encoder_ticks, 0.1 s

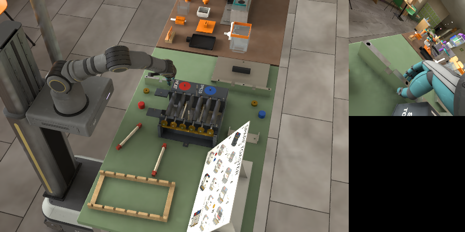R joints -4 59 39 95 6 18 -76, 394 348 43, 0 0 -100, -4 100 0, 25, tips 12 20 104, 18 58 105, 3 58 105. Torso joints 587. Base. Camera 823 -992 1458, -19 61 -77, 96 26 -3
2000,2725,2487,3130,2119,2251,1184,25,12,20,104,18,58,105,3,58,105,587,0,0,2048

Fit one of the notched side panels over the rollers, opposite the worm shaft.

2000,2727,2486,3125,2118,2254,1183,25,12,20,104,18,57,105,3,58,105,587,0,0,2048
